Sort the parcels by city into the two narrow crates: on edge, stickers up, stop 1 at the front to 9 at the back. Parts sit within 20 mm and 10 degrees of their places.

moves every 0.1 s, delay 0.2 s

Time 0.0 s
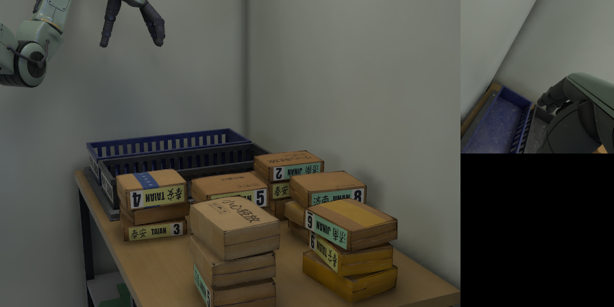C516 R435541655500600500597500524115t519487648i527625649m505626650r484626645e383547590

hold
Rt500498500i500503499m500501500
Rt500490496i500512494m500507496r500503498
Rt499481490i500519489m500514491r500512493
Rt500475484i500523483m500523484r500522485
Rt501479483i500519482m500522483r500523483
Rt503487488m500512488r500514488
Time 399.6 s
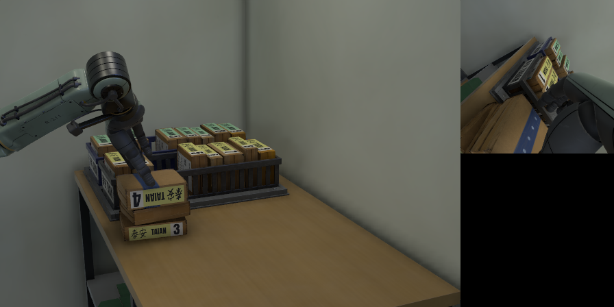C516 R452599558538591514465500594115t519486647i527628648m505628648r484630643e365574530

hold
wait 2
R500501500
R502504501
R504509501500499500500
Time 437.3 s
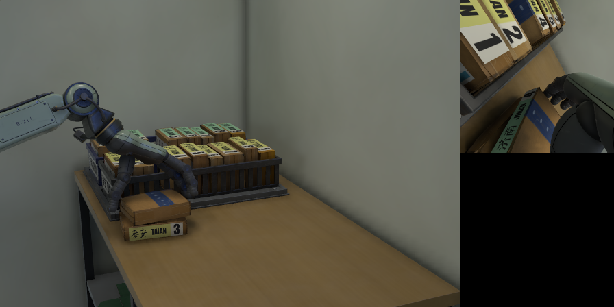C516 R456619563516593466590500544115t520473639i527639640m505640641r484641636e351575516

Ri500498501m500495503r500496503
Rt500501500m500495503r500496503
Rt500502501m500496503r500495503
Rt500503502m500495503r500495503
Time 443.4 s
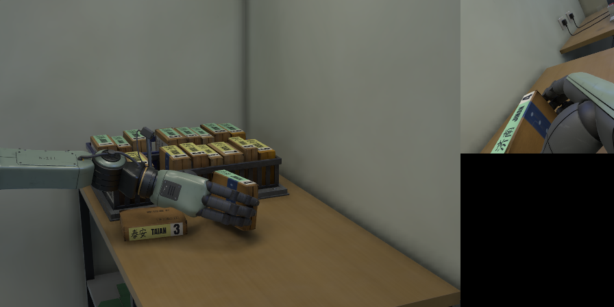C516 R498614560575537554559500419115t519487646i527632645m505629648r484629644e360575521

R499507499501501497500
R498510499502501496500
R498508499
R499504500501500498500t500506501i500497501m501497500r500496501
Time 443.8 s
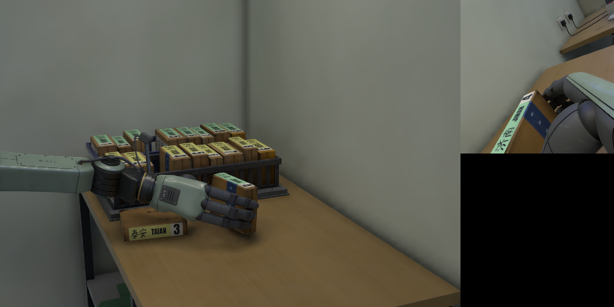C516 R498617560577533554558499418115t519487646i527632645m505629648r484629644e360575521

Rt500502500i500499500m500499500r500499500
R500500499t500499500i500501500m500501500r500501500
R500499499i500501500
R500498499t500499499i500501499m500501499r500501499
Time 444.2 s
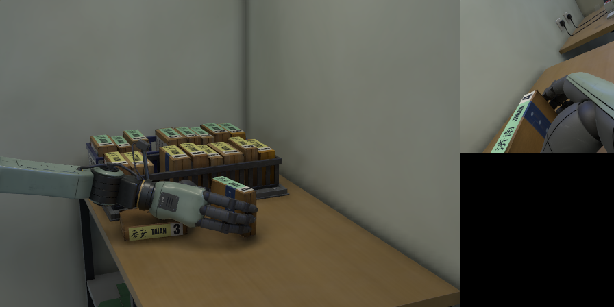C516 R498618560578531554558499418115t519485646i527633644m505631647r484630644e361574521

Rt500500499i500501499m500501499
Rt500497498i500503498m500503498r500503498
R500499500t500491495i500507495m500507495r500508495
Rt500488494i500510493m500510493r501508494
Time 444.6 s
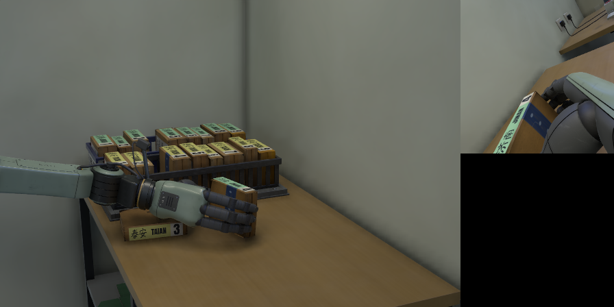C516 R498617560578531554558499418115t519484644i527635643m505632646r484632643e361574521

Rt500490495r500508494
Rt498495497i500503498r500505496
R500499500t500498499
R500493500500500499500i500498502
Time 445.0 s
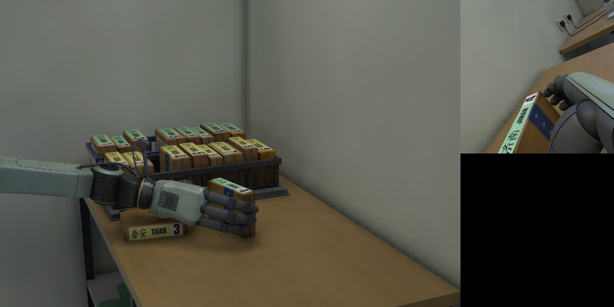C516 R498617560578531554558499418115t518471638i527644637m505642639r484642635e361574521

R500485500i500498502
R500472500
R500459500
R500452500
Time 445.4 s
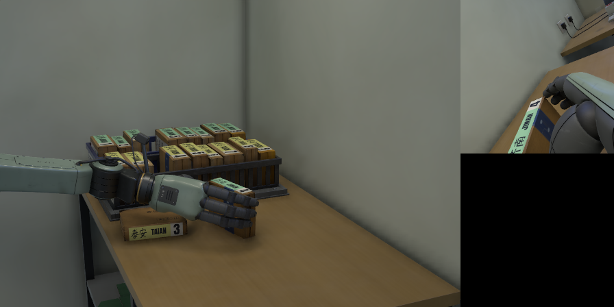C516 R498610560578530554557499418115t519470638i527642638m505642639r484642635e358575520

R501452502500499500500
R503462510499495502500
R505472518497491503500
R505481523496488504500
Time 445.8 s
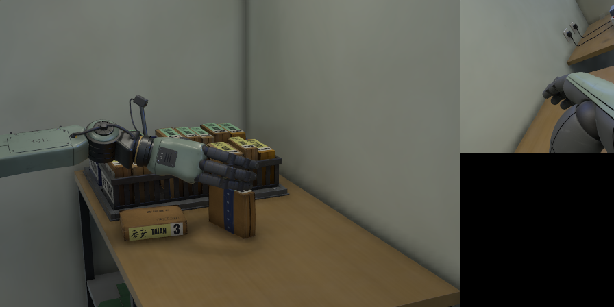C516 R498591562576532557560499420115t519470638i527642639m505642639r484642635e356575519

R504491526495485505500
R503497527495484505500
R502497527495484504500
R500498526494483504500
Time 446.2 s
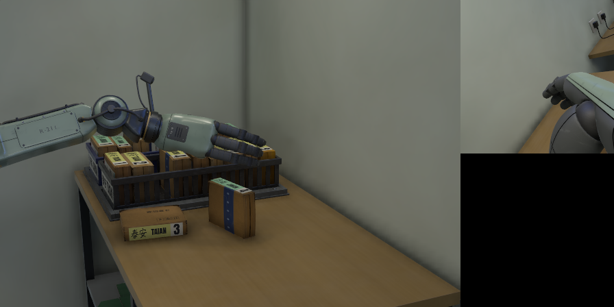C516 R499586575558542570577499437115t519470638i527642639m505642639r484642635e361574521

R498499525493483504500
R497499525493483504500
R495499525492481504500
R492500523491478504500
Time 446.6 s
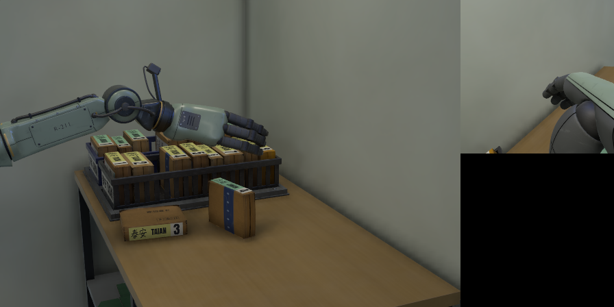C516 R497585587536553577591498459115t519470638i527642639m505642639r484642635e367574523

R490499522490476504500
R487498520488473503500
R484499517486471502500
R484499510486470500500
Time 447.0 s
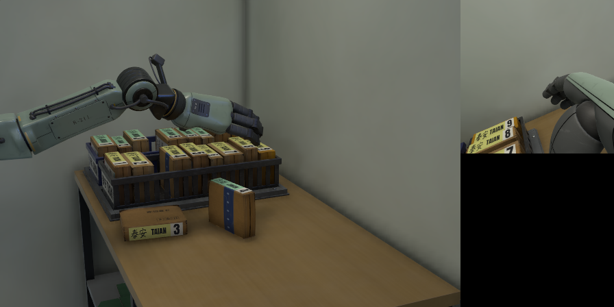C516 R491585596508564576600498491115t519470638i527642639m505642639r484642635e376572526

R484499504486470499500
R485499498486470497500
R487500493487470496500
R490500488488471495500
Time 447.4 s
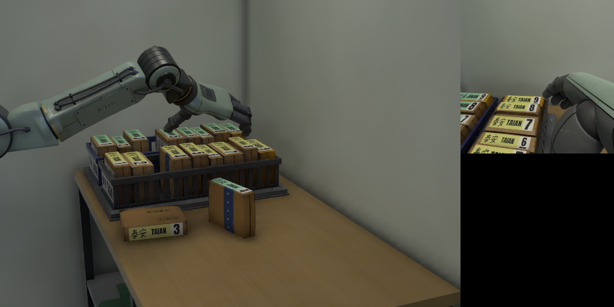C516 R482585597477581554591497542115t519470638i527642639m505642639r484642635e388569528

R493500483488471493500
R497500480489470492500
R500500478490470491500
R504500475491471490500
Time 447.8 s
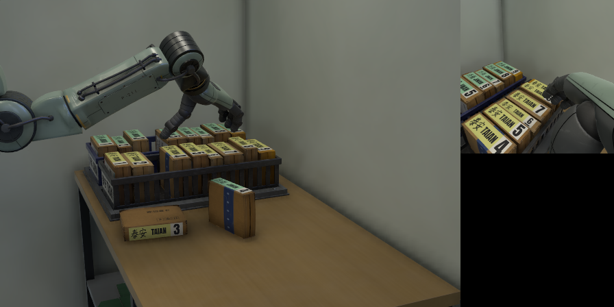C516 R479585588470591528563497578115t519470638i527642639m505642639r484642635e400564528

R507500474492471489500
R510499474494471488500
R512499475495471487500
R515500476497470486500
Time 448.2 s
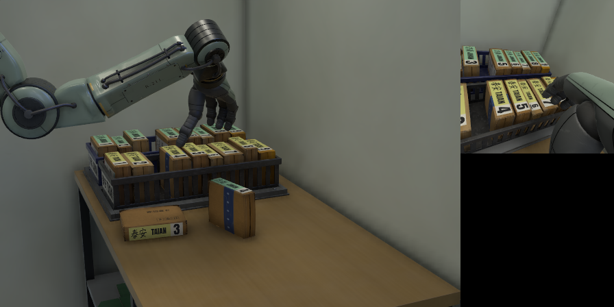C516 R483585576480598507522498598115t519470638i527642639m505642639r484642635e411557528

R517501476499470486500
R517507478500472487500
R518515480501472487500
R517526483503474488500
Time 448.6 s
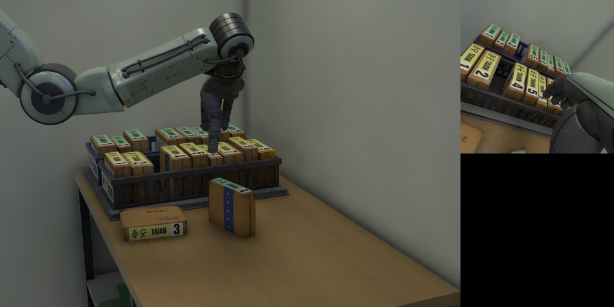C516 R491587566499600502477498597115t519470638i527642639m505642639r484642635e420551527

R515533485504476489500
R512531488503480491500
R508523492503486494500
R505513496502492496500
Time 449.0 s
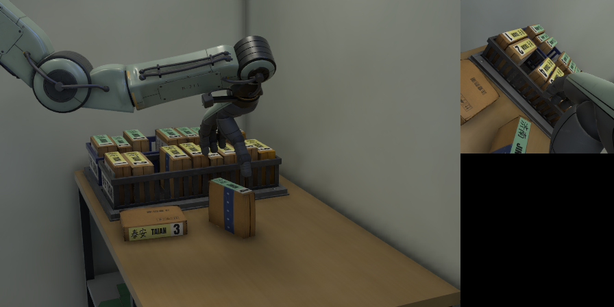C516 R497599561511599509448498585115t519470638i527642639m505642639r484642635e426545525

R502504499500497498500
R500500500
hold
hold
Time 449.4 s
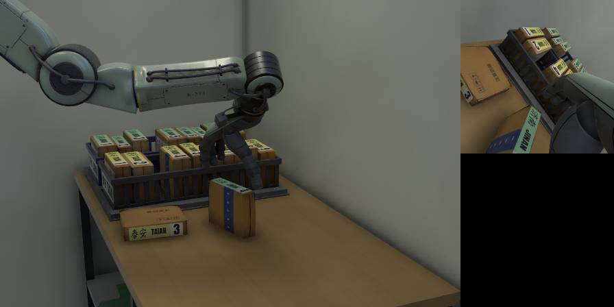C516 R499603560514598511441499581115t519470638i527642639m505642639r484642635e428543524

R500501500
R500505500
R499510499500499500500
R498515499500498500500
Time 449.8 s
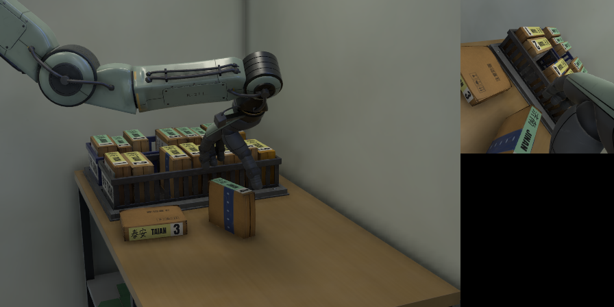C516 R499604560513598511441499581115t519470638i527642639m505642639r484642635e428544524

R498515499500498500500
R499510499500498500500
R500505500
R499502500
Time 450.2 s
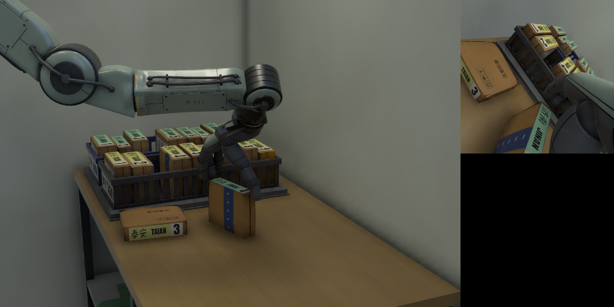C516 R498610559513598512439499579115t519470638i527642639m505642639r484642635e428543524

R499501500
Ri500499500
Rt500504502i500495503m500496503r500497503
Rt501505503i500495504m500495504r500496504
Rm500495503r500495504
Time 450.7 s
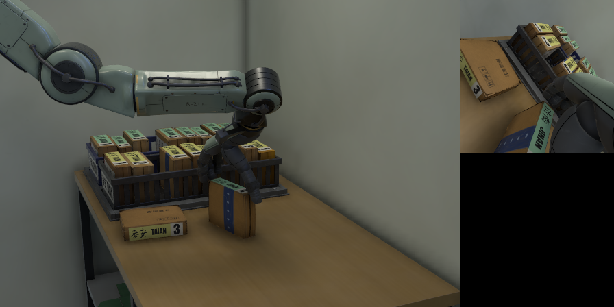C516 R498610559513598511439499579115t519471638i527641639m505642639r484642635e428543524

Ri500495503m500495503r500494504
Ri500494503m500495503r500494504
Rt500502501i500494503m500496503r500494503
Rt500503502i500496503m500496503r500494503
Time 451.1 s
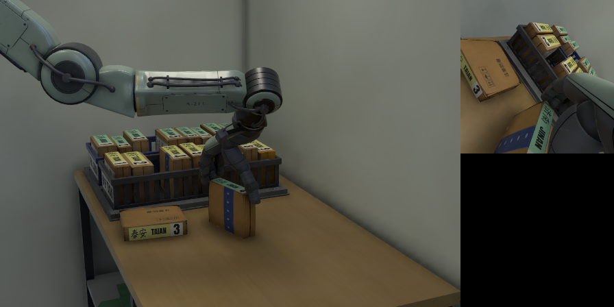C516 R498610559513598511439499579115t520476641i527633644m505635645r484635641e428543524

Rt500503502i500502500m500495503r500494503
Rt500504503i500502499m500495503
Rt500506503m500495502r500495502
Rt500506503m500495501r500495501
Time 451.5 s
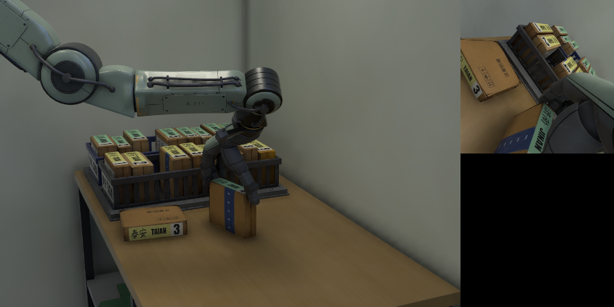C516 R498610559513598512439499579115t520479643i527632646m505630648r484628644e428543524

Rt500503501i500498501m500499500r500498500
Rt500508502i500494502m500497500
Rt500514503i500491503m500495501
Rt500516504i500491503m500493501
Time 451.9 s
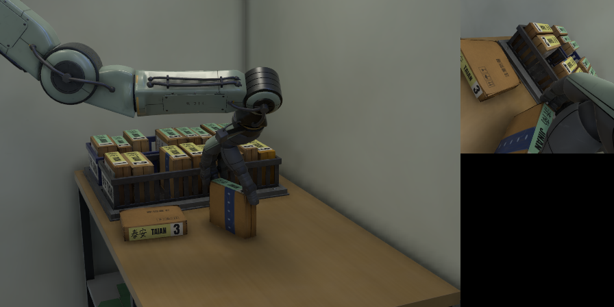C516 R498610559513598511439499579115t520481645i527632645m505628649r484624645e428543524

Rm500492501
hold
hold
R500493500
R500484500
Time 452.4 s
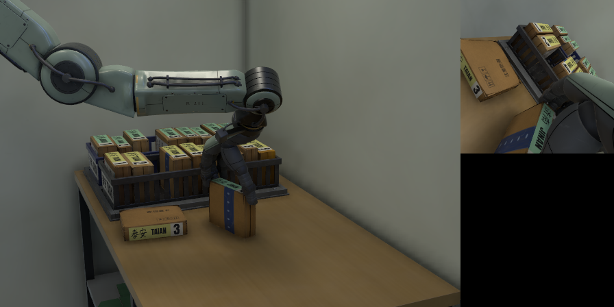C516 R498610559513599511439499579115t520485646i527630646m505628649r484624645e428543524

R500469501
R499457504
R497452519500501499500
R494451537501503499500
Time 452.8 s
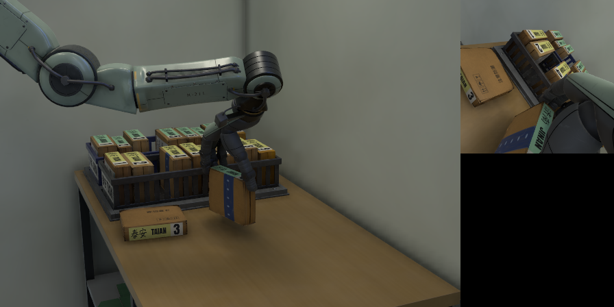C516 R498598560513598511439499579115t520485646i527630646m505628649r484624645e427544525

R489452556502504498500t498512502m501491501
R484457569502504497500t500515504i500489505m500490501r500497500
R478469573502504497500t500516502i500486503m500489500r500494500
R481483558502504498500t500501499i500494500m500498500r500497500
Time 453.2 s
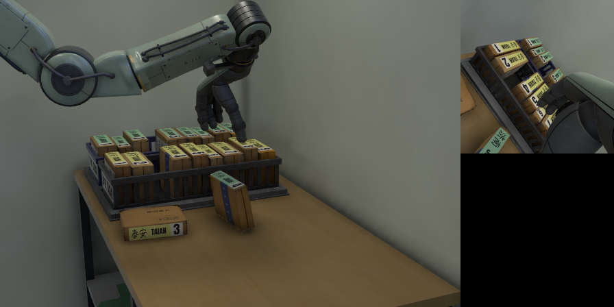C516 R493577582518598512443500582101t519499649i527621650m505618650r484624645e424545535

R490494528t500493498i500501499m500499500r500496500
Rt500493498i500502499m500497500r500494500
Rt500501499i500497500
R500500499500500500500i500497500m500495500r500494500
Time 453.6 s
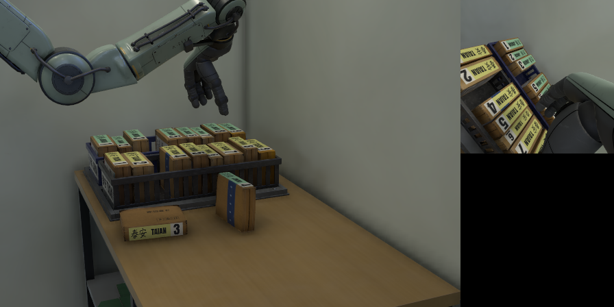C516 R487572598520597513446500584094t519500649i527615650m505613650r484617645e421547541

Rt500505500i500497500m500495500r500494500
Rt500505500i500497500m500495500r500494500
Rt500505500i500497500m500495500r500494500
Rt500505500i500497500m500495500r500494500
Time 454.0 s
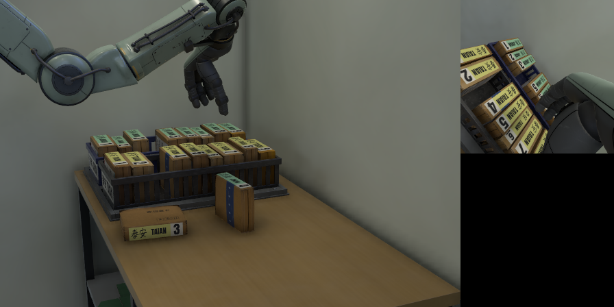C516 R487572598520597513446500584083t520506649i527610650m505606650r484609645e421547541

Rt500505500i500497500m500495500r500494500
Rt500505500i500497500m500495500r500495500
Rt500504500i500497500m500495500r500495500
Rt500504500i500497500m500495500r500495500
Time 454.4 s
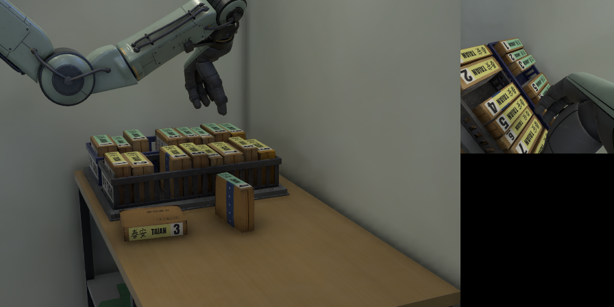C516 R487572597520597513446500584072t520512649i527606650m505600650r484602645e421547541

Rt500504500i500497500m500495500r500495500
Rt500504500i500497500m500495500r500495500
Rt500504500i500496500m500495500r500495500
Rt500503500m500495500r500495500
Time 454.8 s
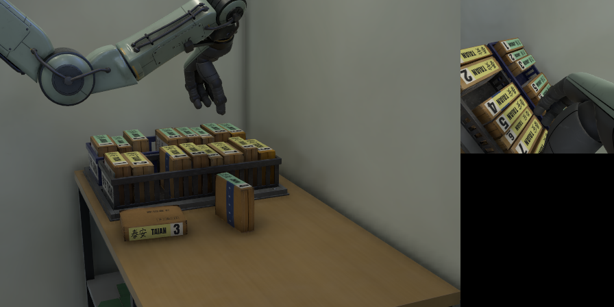C516 R487572597520597513446500584061t520517649i527602650m505593650r484595645e421547541

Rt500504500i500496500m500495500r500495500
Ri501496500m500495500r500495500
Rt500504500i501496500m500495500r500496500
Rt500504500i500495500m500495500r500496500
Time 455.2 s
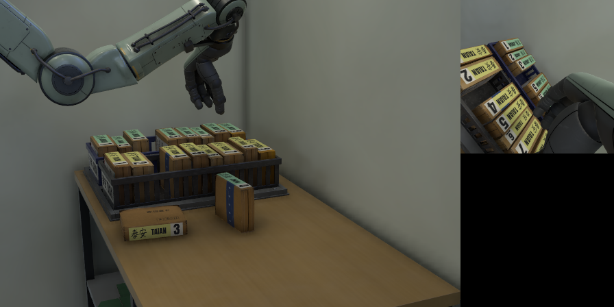C516 R487572597520597513446500584051t520521649i527597650m505586650r484589645e421547541

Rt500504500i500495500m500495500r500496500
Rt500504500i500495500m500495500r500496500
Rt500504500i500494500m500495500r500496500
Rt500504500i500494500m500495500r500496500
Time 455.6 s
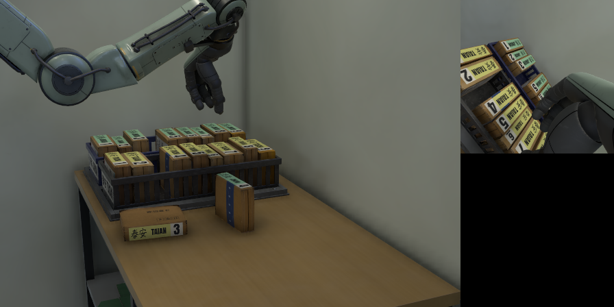C516 R487572597520597513446500584042t520525649i527592650m505581650r484585645e421547541

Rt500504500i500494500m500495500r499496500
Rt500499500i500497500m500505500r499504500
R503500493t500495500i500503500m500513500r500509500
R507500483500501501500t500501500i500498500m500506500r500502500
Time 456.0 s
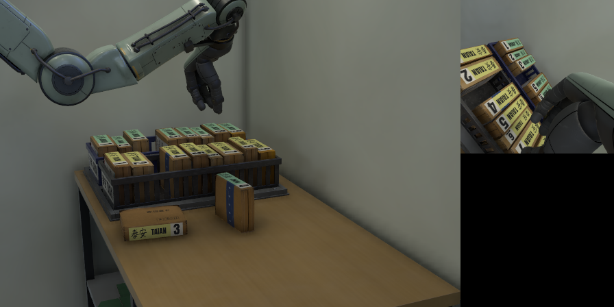C516 R487572597520597513446500584033t520529649i527585650m505577650r484581645e421547541

R513500467499503502500t500499500i500501500m500504500r500502500
R519500452499504503500m500501500
R522503447499504503500t500495500i500505500m500506500r500505500
R520509450499503503500t500499500i500500499m500501500r501500500
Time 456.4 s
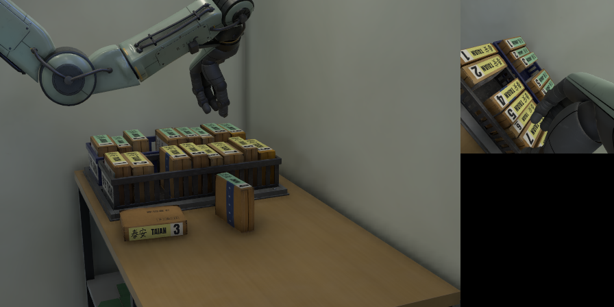C516 R493572584518598511449499586040t520527649i527586650m505586650r484587645e424545535

R513522465499502502500t500497500i500502500m500502500r500502500
R507535482499502501500t500499500i500501500
R502544494t500496500i500505500m500504500r500505500
R500547500t500499500i500501500m500501500r500501500
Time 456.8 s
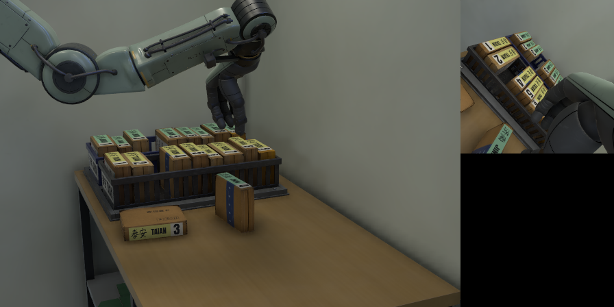C516 R500584567514598510453498588046t520523649i527589650m505589650r484589645e427544527

R500543501t500497500i500503500m500503500r500503500
R500535500t500499500i499500500m500501500r500501500
R500521500t500496500i500504500m500504500r500504500
R499508501t500499500i500501500m500501500r500501500
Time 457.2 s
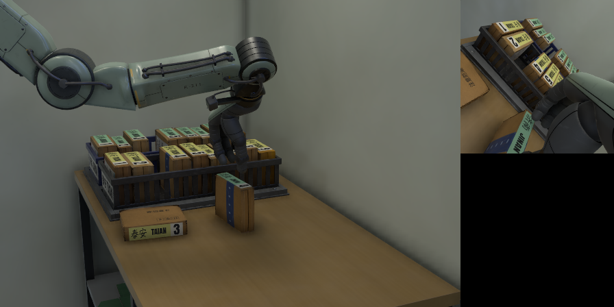C516 R500600567514599509453499588051t519521649i527591650m505592650r484592645e425546527

R499502501t500496500i500503500m500503500r500503500
Rt500494500i500506500m500506500r500506500
Rt500491500i500509500m500509500r500509500
Rt500489500i500511500m500510500r500510500
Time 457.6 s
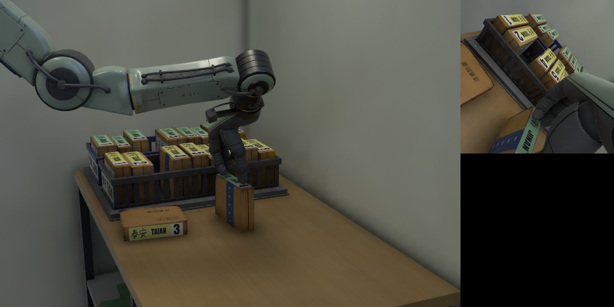C516 R500603568515598509453499588059t519517649i527595650m505596650r484596645e425546527

Rt500489500i500511500m500511500r500510500
Rt500489500i500511500m500511500r500511500
Rt500489500i500510500m500511500r500511500
Rt500489500i500510500m500511500r500511500
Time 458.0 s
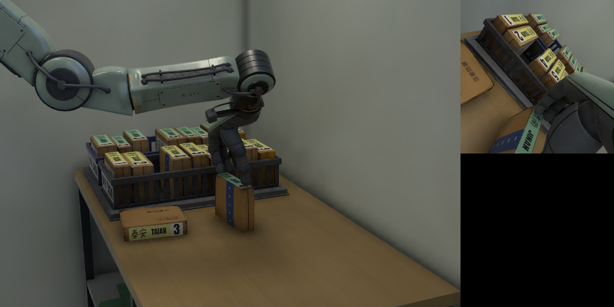C516 R500603568515598509453499588086t519504649i527610650m505609650r484610645e425546527

Rt500489500i500510500m500511500r500511500
Rt501490498i500510498m500511499r500510499
Rt501490496i500510496m500510497r500510497
Rt500489495i500510495m500510495r500511495
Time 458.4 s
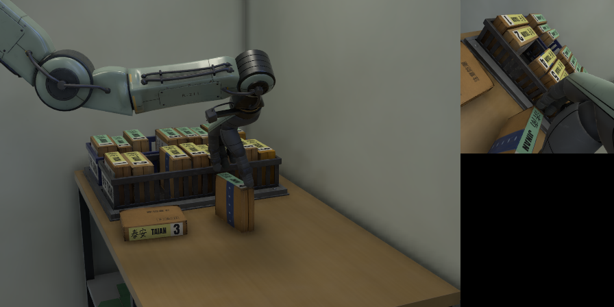C516 R500603568515598509453499588114t519490648i527623650m505624650r484624645e425546527

Rt500489494i500511494m500511494r500510495
Rt501488493i500511493m500511493r500509494
Rt501491495i500509494m500509494r500508494
Rt498495496i500505496m500505496
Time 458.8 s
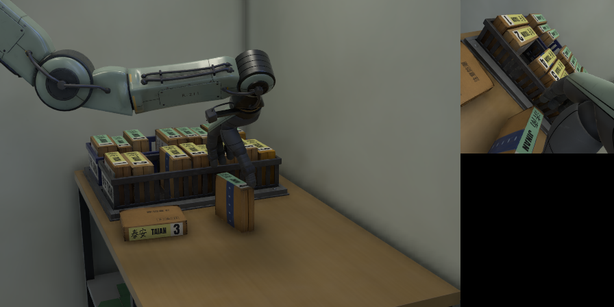C516 R500603568515598509453499588115t520476641i527636643m505637643r484637639e425546527

Rt499498498
hold
hold
R500503500
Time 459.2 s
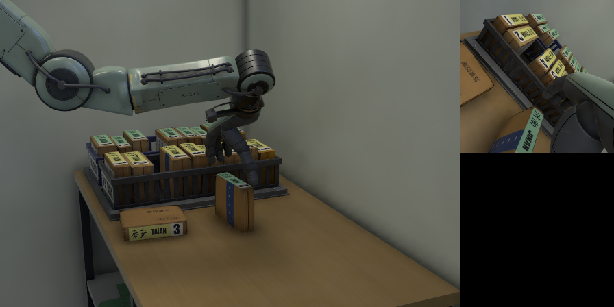C516 R500603568515598509453499588115t520471638i527641639m505642639r483642635e425546527

R500507500
R500512501
R500515501
R500513501
R500508500
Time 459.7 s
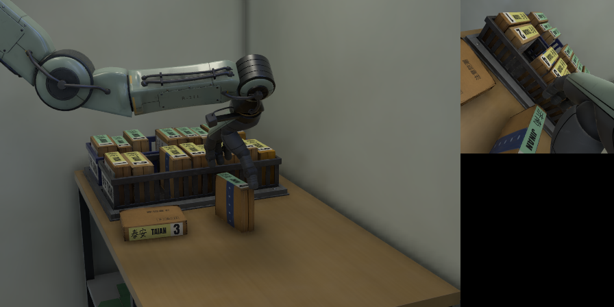C516 R500607568515598509453499588115t519471638i527641639m505642639r483642635e425546527

R500504500
hold
hold
Rt500502501i500499501m500498501r500499501
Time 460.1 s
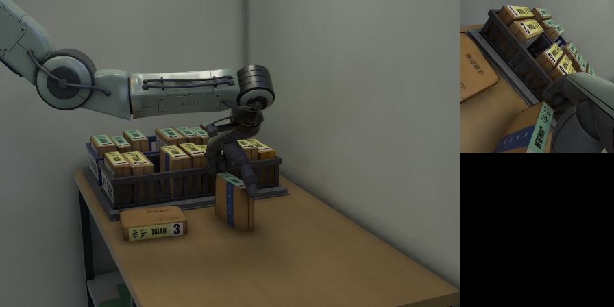C516 R500610568515598509453499588115t519471638i527641639m505642639r483642635e425546527

Rt500505504i500496504m500495504r500496503
Ri500495504r500496503
Rt500503502i500494504m500495503r500496503
Ri500493504m500495503r500496503
